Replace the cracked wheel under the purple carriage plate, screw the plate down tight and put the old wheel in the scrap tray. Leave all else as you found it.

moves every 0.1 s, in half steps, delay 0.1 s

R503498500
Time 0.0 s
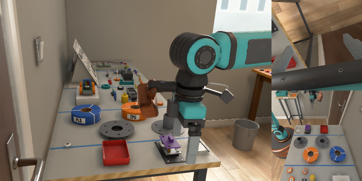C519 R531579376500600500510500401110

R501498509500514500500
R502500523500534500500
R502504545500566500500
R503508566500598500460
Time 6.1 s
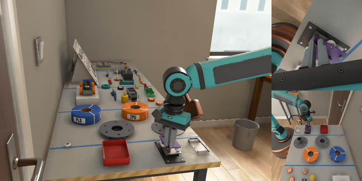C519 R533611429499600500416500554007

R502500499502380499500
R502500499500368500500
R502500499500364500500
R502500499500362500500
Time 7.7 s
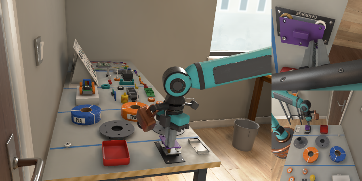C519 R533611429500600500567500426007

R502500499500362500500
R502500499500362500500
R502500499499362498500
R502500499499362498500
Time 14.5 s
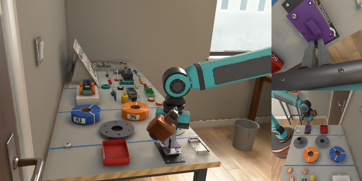C519 R533611429500600500600500494007

R502496499500352500500
R502496499500352500500
R502496499500350500500
R502496499500358500500
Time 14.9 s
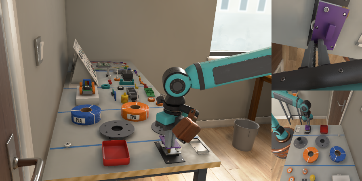C519 R533611429500600500571500570007

R502496499500398500500
R502496499500450500510
R502496499500524500507
R503498500500584500500
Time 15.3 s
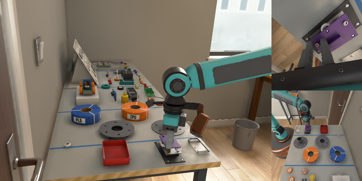C519 R533611429500600500527500596017

R503498500500626500500
R503498500500642500500
R502498499500648500500
R502498499500648500500
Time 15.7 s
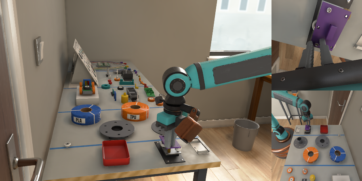C519 R533611429500600500580500560014

R502498499500650500500
R503498500500650500500
R503498500500650500500
R503498500500648500500
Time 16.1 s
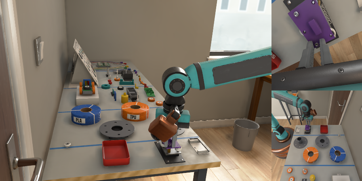C519 R533611429500600500598500480014

R502498499501648502500
R502498499501648502500
R502498499501650502500
R503498500500650500500
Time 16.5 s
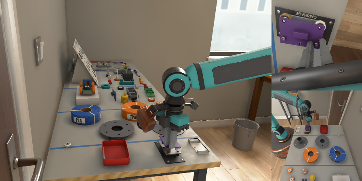C519 R533611429500600500551500414014

R503498500500650500500
R502498499500648500500
R500498500501648502500
R500496500501648502500
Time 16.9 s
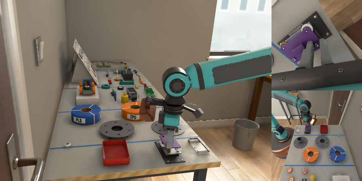C519 R533611429500600500470500405014

R502496499500648500500
R502498499500650500500
R502498499500650500500
R503498500500650500500
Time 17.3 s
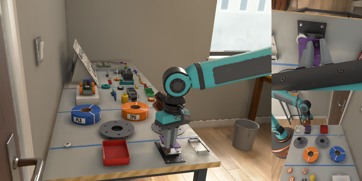C519 R533611429500600500409500458014

R503498500500648500500
R503498500500648500500
R502498499499648498500
R502498499499650498500
